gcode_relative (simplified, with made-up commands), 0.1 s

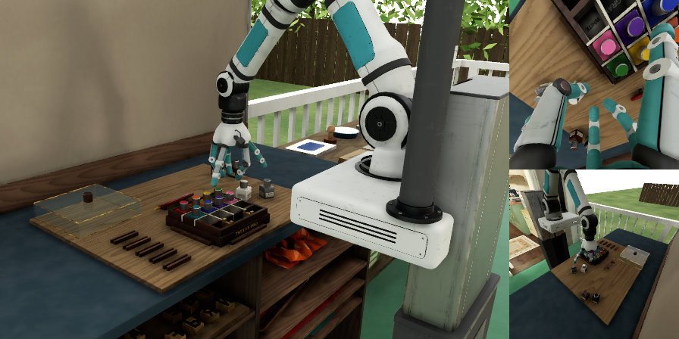R 546 -68 104, 0 -1 -100, 100 -1 0, 32, tips 0 -25 147, 107 -35 134, 14 19 147, -14 20 147, -104 -34 136. Base. Camera -302 942 560, 57 -76 -32, -79 -61 4

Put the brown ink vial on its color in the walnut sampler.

G91 G1 X14.1 Y-19.0 Z-0.1 A0.1 B0.1 C0.2 S32.7
M100 (thumb) 0.0 -0.4 -1.0
M100 (ring) 0.6 -0.6 -1.1
